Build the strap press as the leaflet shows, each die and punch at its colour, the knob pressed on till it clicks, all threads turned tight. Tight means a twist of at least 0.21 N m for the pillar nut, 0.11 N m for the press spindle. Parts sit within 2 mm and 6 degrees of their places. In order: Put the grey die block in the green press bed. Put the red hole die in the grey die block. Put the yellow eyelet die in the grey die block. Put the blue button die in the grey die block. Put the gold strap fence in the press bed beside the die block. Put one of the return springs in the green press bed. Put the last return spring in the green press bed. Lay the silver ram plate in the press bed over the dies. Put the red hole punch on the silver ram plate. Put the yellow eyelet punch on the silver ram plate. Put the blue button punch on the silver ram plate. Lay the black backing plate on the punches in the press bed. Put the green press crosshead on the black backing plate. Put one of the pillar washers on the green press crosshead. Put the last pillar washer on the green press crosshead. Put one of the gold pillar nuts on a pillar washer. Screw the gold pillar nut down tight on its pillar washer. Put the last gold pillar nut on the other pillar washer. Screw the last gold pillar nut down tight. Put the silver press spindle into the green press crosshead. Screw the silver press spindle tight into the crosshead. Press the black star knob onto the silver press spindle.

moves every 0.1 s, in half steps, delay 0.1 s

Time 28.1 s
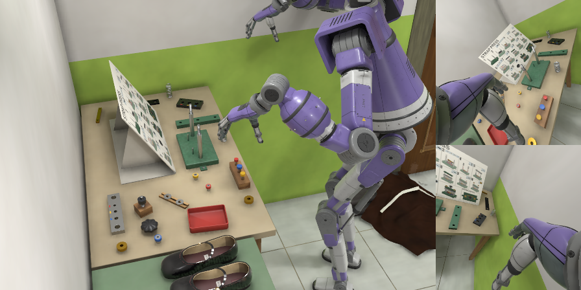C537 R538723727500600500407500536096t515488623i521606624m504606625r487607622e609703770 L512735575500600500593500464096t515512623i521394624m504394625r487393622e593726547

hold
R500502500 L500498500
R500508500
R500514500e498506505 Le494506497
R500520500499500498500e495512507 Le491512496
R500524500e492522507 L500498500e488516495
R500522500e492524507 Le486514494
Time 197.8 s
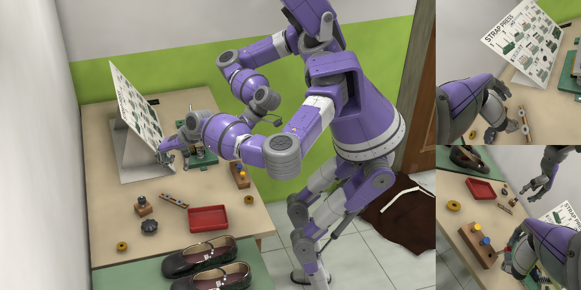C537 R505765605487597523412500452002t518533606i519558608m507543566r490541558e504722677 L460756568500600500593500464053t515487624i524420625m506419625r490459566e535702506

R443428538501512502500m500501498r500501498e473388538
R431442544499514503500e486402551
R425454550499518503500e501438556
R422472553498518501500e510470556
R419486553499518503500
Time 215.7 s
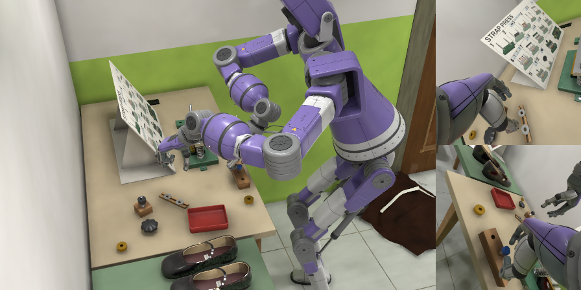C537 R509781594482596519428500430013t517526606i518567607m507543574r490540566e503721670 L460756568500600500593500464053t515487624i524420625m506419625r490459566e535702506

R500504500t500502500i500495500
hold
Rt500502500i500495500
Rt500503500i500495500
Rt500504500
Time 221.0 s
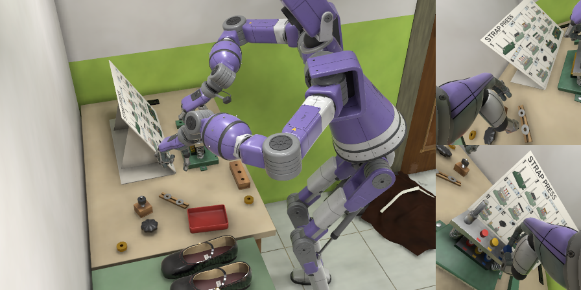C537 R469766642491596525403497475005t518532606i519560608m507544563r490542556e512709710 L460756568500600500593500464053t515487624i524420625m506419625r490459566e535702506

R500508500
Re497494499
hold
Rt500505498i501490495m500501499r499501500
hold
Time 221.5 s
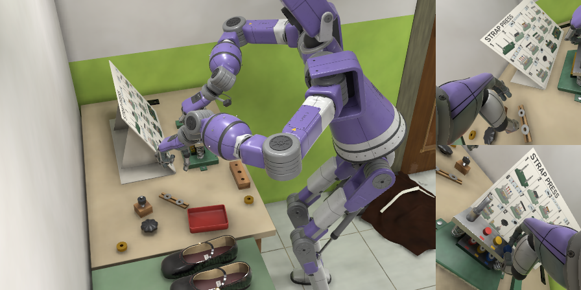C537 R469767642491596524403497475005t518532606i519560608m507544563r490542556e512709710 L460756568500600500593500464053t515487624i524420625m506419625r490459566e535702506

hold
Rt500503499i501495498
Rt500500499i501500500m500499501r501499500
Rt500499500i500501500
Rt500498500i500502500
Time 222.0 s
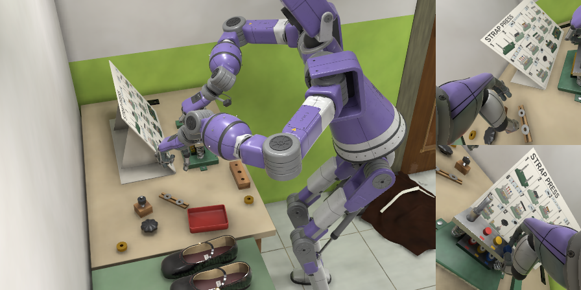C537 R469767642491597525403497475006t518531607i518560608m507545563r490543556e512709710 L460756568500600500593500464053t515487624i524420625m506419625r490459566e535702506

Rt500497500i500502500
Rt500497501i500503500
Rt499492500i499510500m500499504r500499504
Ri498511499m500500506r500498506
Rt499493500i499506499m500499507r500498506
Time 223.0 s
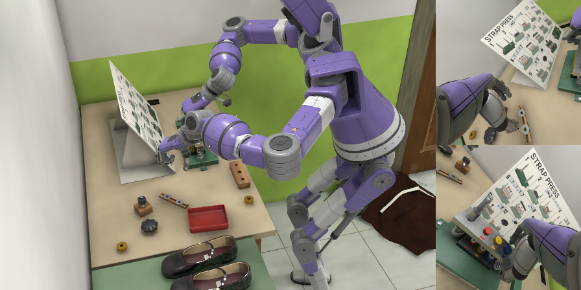C537 R469767642491597525403497475020t516522607i517570608m506543574r490540565e512709710 L460756568500600500593500464053t515487624i524420625m506419625r490459566e535702506

R500448500t500502500
R500432500
R500436500
R500448500e497464504
R500466500e497474499
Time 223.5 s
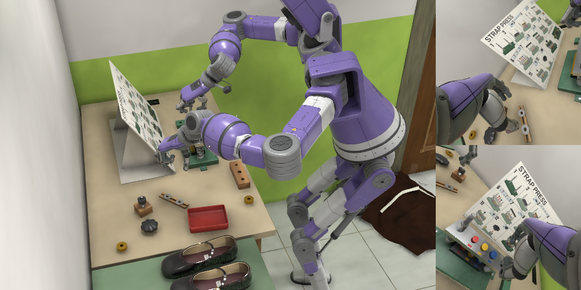C537 R469752642490597524403497475018t517524607i517570607m506544574r490540566e511701711 L460756568500600500593500464053t515487624i524420625m506419625r490459566e535702506

R500484500
hold
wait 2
R500498500 L500502500
Re498504501 L500512500e502526499
R497498499e496512500 L500522500e503552501
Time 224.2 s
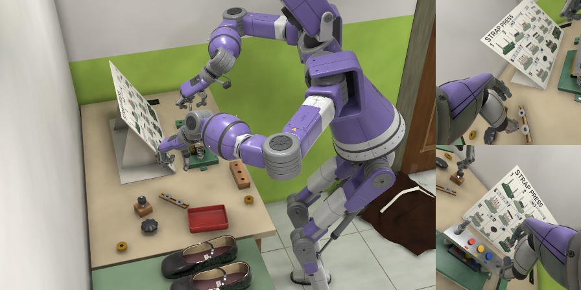C537 R469749642491596525403497475018t517524607i517570607m506544574r490540566e511700711 L460756568500600500593500464053t515487624i524420625m506419625r490459566e535703506

Re494518501 L503530501e503568501
Re492518502 L500532500e501570502
Re492520502 L500534500e501570502
Re494520501 L500532500e500568504
R500498500e494520501 L500532500e501564506
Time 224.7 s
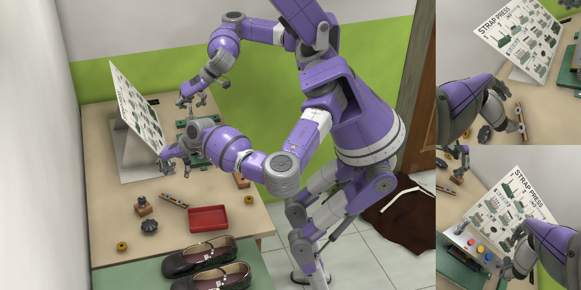C537 R469750642491597524403497475018t517524607i517570607m506544574r490540566e509705712 L460765568501600500593500464053t515487624i524420625m506419625r490459566e536722506

R500500500e496518500 L499530498e501558506
R500502500e496514500 L500524500e501552506
R500502500e497510499 L500514500e499544507
Le501530506
hold
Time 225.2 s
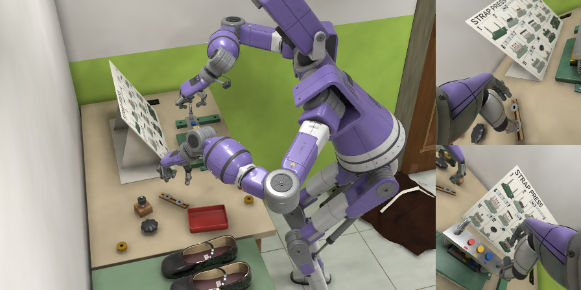C537 R469750642491597524403497475018t517524607i517570607m506544574r490540566e508709712 L460771568500600500593500464053t515487624i524420625m506419625r490459566e536735508

hold
L500502500
hold
R500500500t500497500i499503500
R492492511497506499500t499494500i499506500
R481482524495514498500t499494500i499506500
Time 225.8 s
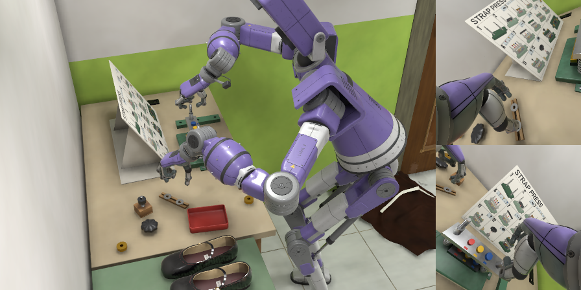C537 R469749642491597524403497476020t517522607i517571608m506544574r490540566e508708712 L460771568500600500593500464053t515487624i524420625m506419625r490459566e536735508

R466482539490524499500t500496500
R456488549488530499500
R452496555486532499500
R453498557486532499500
R455502556487532500500
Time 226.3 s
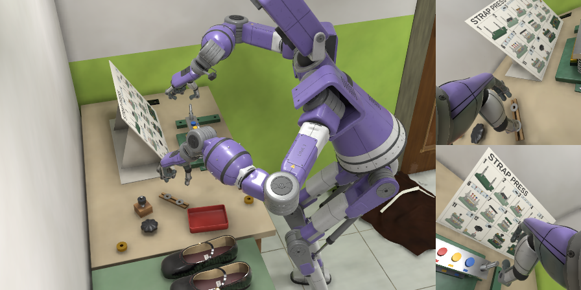C537 R459746654497599515400497500028t516517607i516576608m506544574r490540566e512709718 L460771568500600500593500464053t515487624i524420625m506419625r490459566e536735508

R454502554486534503500e514502517
R452506555486534503500
R455506556487534505500
R455508556487532505500
R454508554488532507500
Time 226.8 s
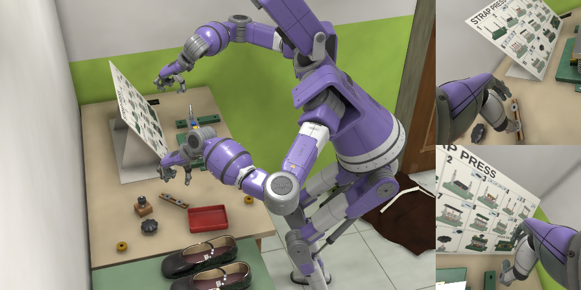C537 R447747668498600503405497531028t516517607i516576608m506544574r490540566e515711721 L460771568500600500593500464053t515487624i524420625m506419625r490459566e536735508

R453510557488534507500
R456510553488534507500
R455510556489534508500
R456512553490532510500e500504500
R455514556490534510500
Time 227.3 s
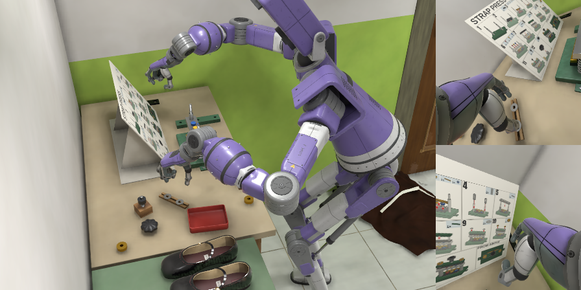C537 R435750683491599493419497559028t516517607i516576608m506544574r490540566e516714721 L460771568500600500593500464053t515487624i524420625m506419625r490459566e536735508

R455514556490534510500
R456518553491534512500
R456518553491534512500
R458520552492532511500
R456520553493534513500
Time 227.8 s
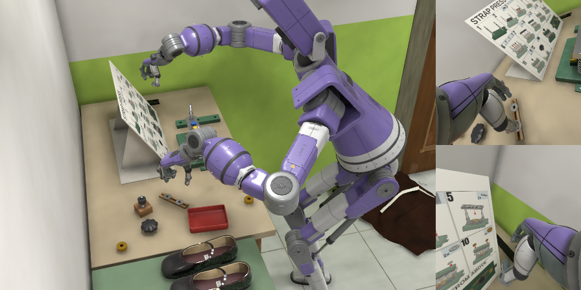C537 R423754697479597488442498581028t516517607i516576608m506544574r490540566e514717719 L460771568500600500593500464053t515487624i524420625m506419625r490459566e536735508

R458522552494534514500
R458528552494534514500
R457534551496532514500e478510467
R459538547496530514500e476510463
R470538537499524510500
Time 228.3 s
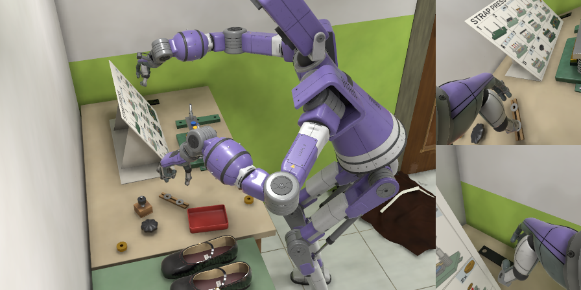C537 R411761712465593491469497595028t516517607i516576608m506544574r490540566e508720711 L460771568500600500593500464053t515487624i524420625m506419625r490459566e536735508

R480536522499516507500
R490524510
hold
hold
hold
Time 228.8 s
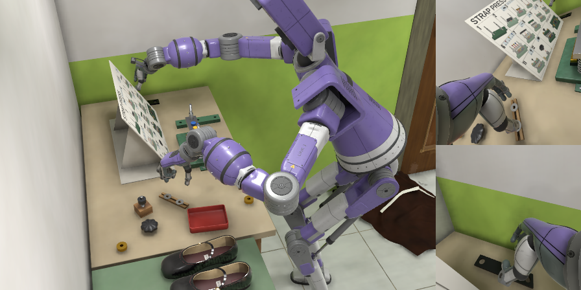C537 R407767716460591494478497598028t516517607i516576608m506544574r490540566e506722707 L460771568500600500593500464053t515487624i524420625m506419625r490459566e536735508

hold
R500534500
R500568500
R500588500
R498588501
R500568500
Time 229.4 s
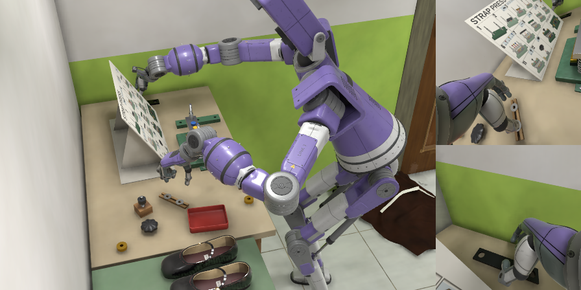C537 R407781716460592494478497598028t516517607i516576608m506544574r490540566e506730702 L460771568501600500593500464053t515487624i524420625m506419625r490459566e536735508

R500546500
R500530500
R501526502
R502516499
hold
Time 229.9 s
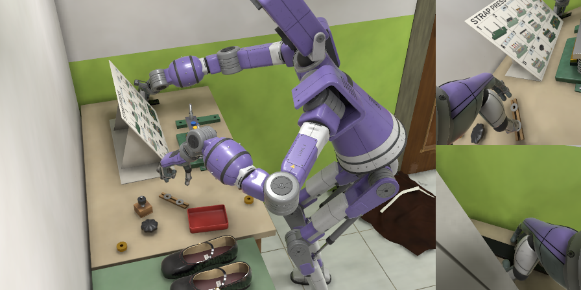C537 R407791716460591494478497598027t517518606i516576608m506544574r490540566e506733699 L460770568500600500593500464053t515487624i524420625m506419625r490459566e536735508

hold
Rt498499500
hold
Rt497499500
Rt497498500
hold
R500508500t498501500i500497500
R500506500t500504500i501495500
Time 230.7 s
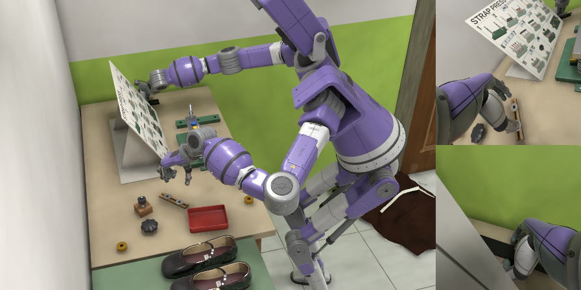C537 R407791716460591493478498598027t517518606i516576608m506544574r490540566e506733699 L460771568500600500593500464053t515487624i524420625m506419625r490459566e536735508

R500502500
Rt500504500i501495500
Ri500495500
Ri500495500
Rt499497500i500495500
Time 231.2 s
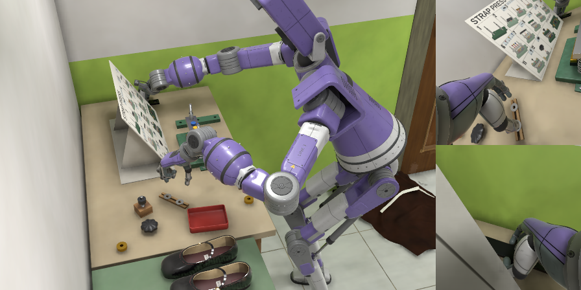C537 R407791716460591493478497598019t517522606i517569608m506544574r490540566e506733699 L460771568500600500593500464053t515487624i524420625m506419625r490459566e536735508

Rt499498500i500499500
Rt500505499i501495498m500500499r500500499
Rt500512497i502490495m500500497r500500497
Rt501516496i503486493
Rt500512496i502488494m501500497r500500497
Rt500513496i502487494m501500497r500500497
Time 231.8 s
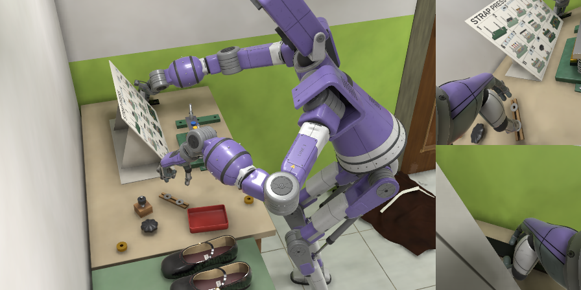C537 R407791716460591494478497598016t518524606i518566607m506544571r490540563e506733699 L460770568500600500593500464053t515487624i524420625m506419625r490459566e536735508

Rt500514495i502486493m500500497
Rm500500497r500500497
Rm500500497r500501497
R499494503
R499486503m500500497r500501498
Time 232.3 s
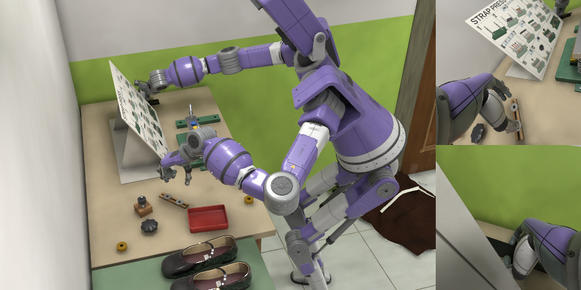C537 R407791716460591494478497598016t517524607i517567608m507544566r490541559e506733699 L460771568500600500593500464053t515487624i524420625m506419625r490459566e536735508

R498472501t500511495i502487493m500500497r500501498e500482513
R499460498501500502500t501512494i503486493m500501498
R500454500t501513494m500501499r500501499
R500462500m500501499r499501499 L500500500
R500476500
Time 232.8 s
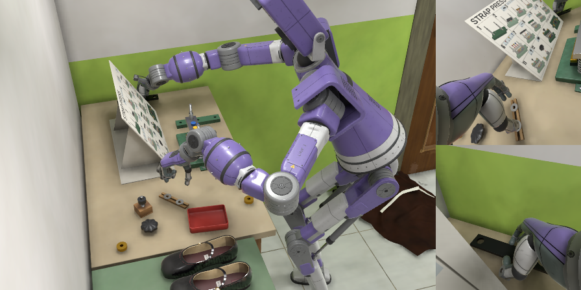C537 R407784716459591494478497598016t517525607i518567608m507544563r490542556e506730703 L460771568500600500593500464053t515487624i524420625m506419625r490459566e536735508

hold
hold
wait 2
R500484500
R500464500
R503434501500498500500
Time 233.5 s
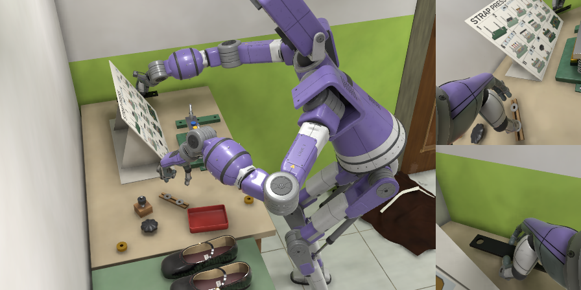C537 R406780716459591494478497598016t517525607i518567608m507545563r489543556e506727704 L460771568501600500593500464053t515487624i524420625m506419625r490459566e536735508

R504412500500496500500
R509394500500490500500e512452539
R514392497499484498500e521450543
R521396498499476498500e529454550
R528400496497468499500
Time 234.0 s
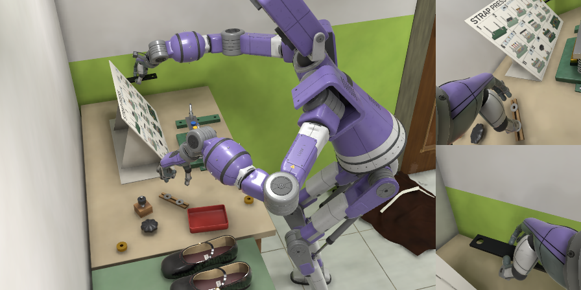C537 R408758716460591492472496596016t517525607i518567608m507545563r489543556e509718712 L460771568501600500593500464053t515487624i524420625m506419625r490459566e536735508

R532420496497462499500
R532438496497460499500
R531458495499462498500
R531468495499460498500
R531480495499462498500
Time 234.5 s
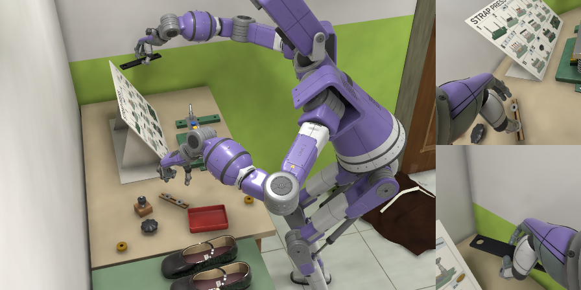C537 R417739714466591478442498582016t517525607i518567608m507545563r489543556e519712725 L460771568501600500593500464053t515487624i524420625m506419625r490459566e536735508

R532486496497462499500
R531496495497462499500
R531500495498460501500
R531508495499460498500
R531514495499462498500
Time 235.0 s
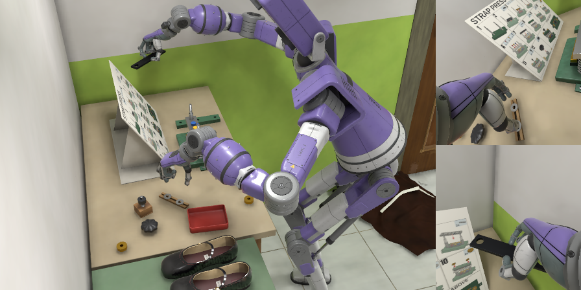C537 R426737712477591466415499553016t517525607i518567608m507545563r489543556e530713734 L460771568501600500593500464053t515487624i524420625m506419625r490459566e536735508

R530520493499462498500e527502517
R529526496499462498500
R529534496499462498500
R530542493499464498500
R530552493499462498500
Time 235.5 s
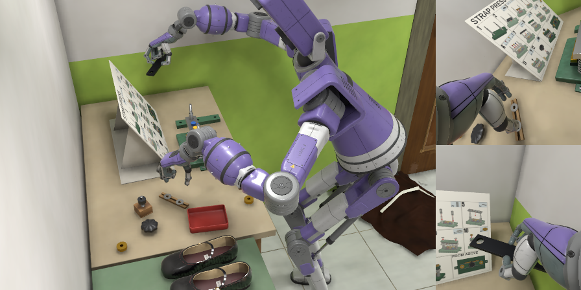C537 R435745710492592461402500521016t517525607i518567608m507545563r489543556e536716737 L460771568500600500593500464053t515487624i524420625m506419625r490459566e536735508

R530562493499462498500
R530578493499464498500
R528592494499466498500
R522602495500470500500
R518602495500476500500e497534490
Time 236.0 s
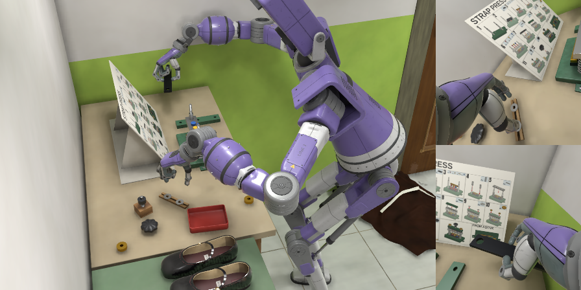C537 R443765708506591460401501488016t517525607i518567608m507545563r489543556e538724737 L460771568500600500593500464053t515487624i524420625m506419625r490459566e536735508

R512592498500486500500t502513493e494530489
R506574499500494500500e494526489
R504552498
R502528499502498499500
R500510500
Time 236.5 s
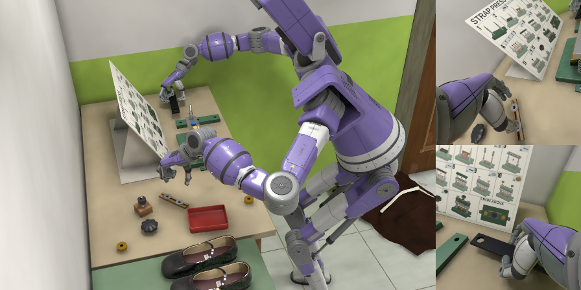C537 R445786707510591460402501478016t519525607i518567608m507545563r489543556e536730734 L460771568501600500593500464053t515487624i524420625m506419625r490459566e536735508

R501502502500500500500
hold
hold
hold
hold
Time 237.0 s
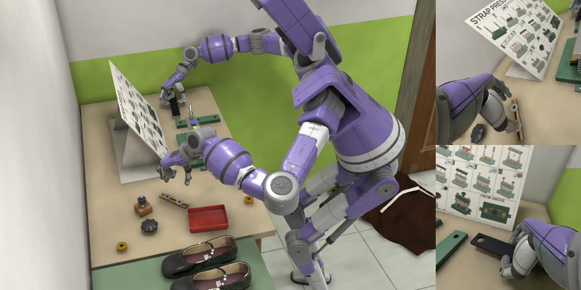C537 R445787707510591461402502478016t519525607i518567608m507545563r489543556e536730734 L460771568500600500593500464053t515487624i524420625m506419625r490459566e536735508

R500498500
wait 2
R500506500501496502500
R498514501500492504500
R498516501500492504500
R500514500
R502512499
R500510500
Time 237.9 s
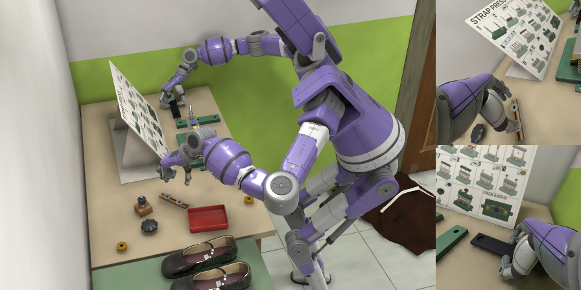C537 R445790707510592461404499473016t519525607i518567608m507545563r489543556e535733733 L460771568501600500593500464053t515487624i524420625m506419625r490459566e536735508

hold
hold
R500500500
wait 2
Rt499513494i502486494
Rt499507497i500493497
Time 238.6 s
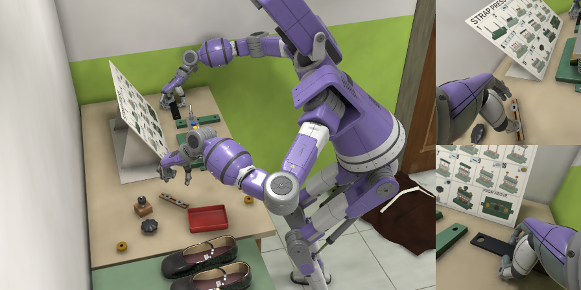C537 R445791707510592461404499473016t519525607i518567608m507545563r489543556e535733733 L460771568500600500593500464053t515487624i524420625m506419625r490459566e536735508

Rt500500499i500499500
R500500500500498500500t500499500i500501500
Rt500498500i500502500
Rt500497500i500502500
Rt500497500i500503500
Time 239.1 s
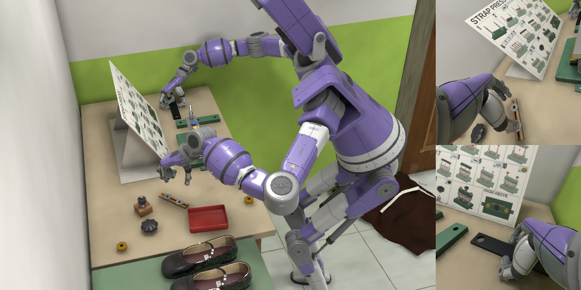C537 R445791707510592461404499473019t519523607i518569608m507545563r489543556e535733732 L460771568500600500593500464053t515487624i524420625m506419625r490459566e536735508

Rt498494500i499507500m500499504r500499504
Rt498496500m500499506r501498506
Ri499504499m500500506r501497507
Rt499500499m500500506r500499506
Rt499500500m500500506r500500504
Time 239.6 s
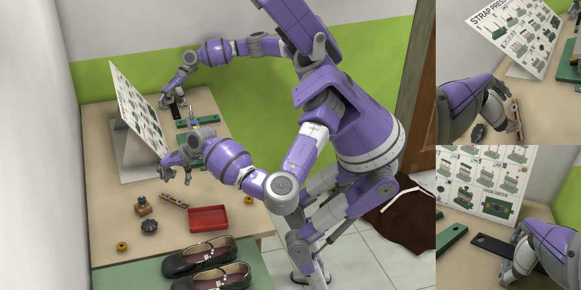C537 R445791707510592461404499473027t517518607i517576607m507544569r490540563e535733732 L460771568500600500593500464053t515487624i524420625m506419625r490459566e536735508

Rt499500500i499500500r500500503
R500492500504502503500
R502474499511502503500r500500501
R502466499520502507500t500499500
R499468498528502510500
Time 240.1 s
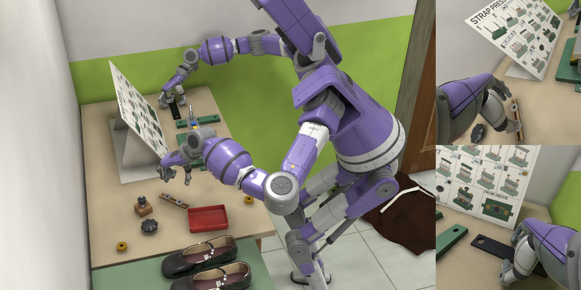C537 R445788707508594466404499474027t516518607i516576607m507544574r490540566e536732734 L460771568501600500593500464053t515487624i524420625m506419625r490459566e536735508

R499474498533502512500
R501478497533504512500
R501484497531504511500
R500490500524502507500
R500494500516500505500
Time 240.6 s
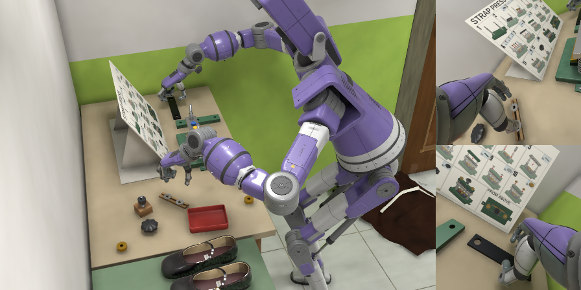C537 R445782708497600496403497476028t516517607i516576607m507544574r490540566e540725738 L460771568500600500593500464053t515487624i524420625m506419625r490459566e536735508

hold
hold
hold
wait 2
R500520500
R500540500500502500500e494504497
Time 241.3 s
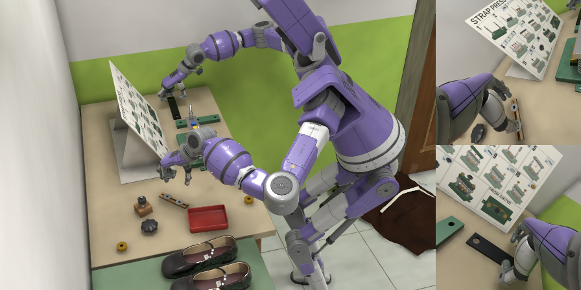C537 R445782708496600499403496476028t516517607i516576607m507544574r490540566e540725738 L460771568500600500593500464053t515487624i524420625m506419625r490459566e536735508

R500542500e495508496
R500528500t500503500i500497500
R500524500t501505500i501495500
R500522500
R500512500t501504500i501495500
